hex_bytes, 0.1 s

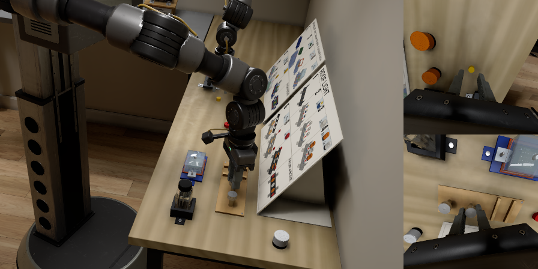R 154 728 916, 0 100 0, -26 0 96, 24. L 136 726 1443, 1 100 0, -99 1 14, 32. Base. Camera 773, 5 54 84, 100 -9 0

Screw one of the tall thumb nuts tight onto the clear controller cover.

7FC8017848028067C7CE3800800800800800800B5E800800800
